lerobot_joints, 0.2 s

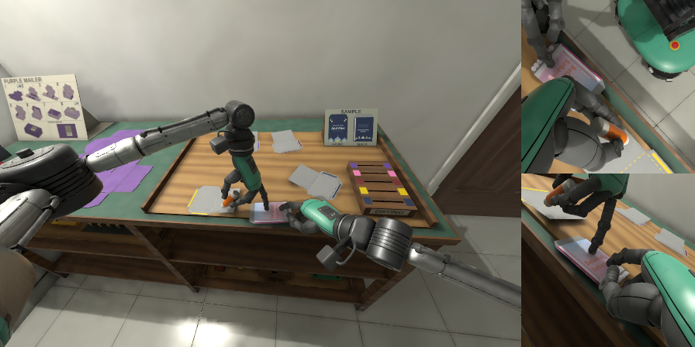R joints 66 45 -79 119 33 -35 49, 461 49 765, 6 40 -92, 72 62 31, 0, tips 33 78 95, 29 110 121, 5 40 64, -10 38 59, -22 37 55. L joints 89 48 -77 97 92 -102 -38, 464 228 825, -22 59 -78, 10 81 58, 12, tips 15 -31 124, 21 -59 127, 4 -58 126, -20 -144 98, -20 -37 55. Torso joints 158. Base. Head 18 29. Camera 189 28 1204, 69 27 -67, 30 -95 -7
{"right_j1.pos": 66.1, "right_j2.pos": 44.9, "right_j3.pos": -79.4, "right_j4.pos": 119.2, "right_j5.pos": 33.5, "right_j6.pos": -35.0, "right_j7.pos": 48.5, "right_grip.pos": 0, "right_thumb_x.pos": 32.6, "right_thumb_y.pos": 77.8, "right_thumb_z.pos": 94.6, "right_index_x.pos": 28.6, "right_index_y.pos": 109.5, "right_index_z.pos": 121.3, "right_middle_x.pos": 5.2, "right_middle_y.pos": 40.1, "right_middle_z.pos": 64.0, "right_ring_x.pos": -9.6, "right_ring_y.pos": 37.9, "right_ring_z.pos": 58.8, "right_little_x.pos": -21.7, "right_little_y.pos": 37.2, "right_little_z.pos": 54.8, "left_j1.pos": 89.4, "left_j2.pos": 48.1, "left_j3.pos": -77.0, "left_j4.pos": 96.7, "left_j5.pos": 91.6, "left_j6.pos": -101.9, "left_j7.pos": -38.0, "left_grip.pos": 12, "left_thumb_x.pos": 15.4, "left_thumb_y.pos": -31.4, "left_thumb_z.pos": 123.9, "left_index_x.pos": 21.1, "left_index_y.pos": -59.1, "left_index_z.pos": 126.9, "left_middle_x.pos": 4.0, "left_middle_y.pos": -57.6, "left_middle_z.pos": 125.6, "left_ring_x.pos": -19.8, "left_ring_y.pos": -143.9, "left_ring_z.pos": 98.1, "left_little_x.pos": -20.4, "left_little_y.pos": -37.3, "left_little_z.pos": 54.7, "t1.pos": 158.4, "forward.pos": 0.0, "left.pos": 0.0, "turn_left.pos": 0.0, "pan.pos": 18.1, "tilt.pos": 29.3}

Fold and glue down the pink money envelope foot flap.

{"right_j1.pos": 71.5, "right_j2.pos": 43.8, "right_j3.pos": -83.5, "right_j4.pos": 111.2, "right_j5.pos": 50.3, "right_j6.pos": -25.9, "right_j7.pos": 39.8, "right_grip.pos": 0, "right_thumb_x.pos": 32.5, "right_thumb_y.pos": 77.7, "right_thumb_z.pos": 94.7, "right_index_x.pos": 28.7, "right_index_y.pos": 109.8, "right_index_z.pos": 121.1, "right_middle_x.pos": 5.2, "right_middle_y.pos": 39.7, "right_middle_z.pos": 64.0, "right_ring_x.pos": -9.7, "right_ring_y.pos": 38.0, "right_ring_z.pos": 58.7, "right_little_x.pos": -22.1, "right_little_y.pos": 36.8, "right_little_z.pos": 55.5, "left_j1.pos": 89.6, "left_j2.pos": 47.4, "left_j3.pos": -77.8, "left_j4.pos": 96.1, "left_j5.pos": 90.9, "left_j6.pos": -102.9, "left_j7.pos": -37.5, "left_grip.pos": 0, "left_thumb_x.pos": 16.5, "left_thumb_y.pos": -42.9, "left_thumb_z.pos": 120.7, "left_index_x.pos": 20.6, "left_index_y.pos": -50.7, "left_index_z.pos": 123.9, "left_middle_x.pos": 4.1, "left_middle_y.pos": -52.9, "left_middle_z.pos": 123.3, "left_ring_x.pos": -21.9, "left_ring_y.pos": -139.7, "left_ring_z.pos": 102.3, "left_little_x.pos": -20.2, "left_little_y.pos": -36.7, "left_little_z.pos": 55.3, "t1.pos": 158.1, "forward.pos": 0.0, "left.pos": 0.1, "turn_left.pos": 0.0, "pan.pos": 18.0, "tilt.pos": 29.3}
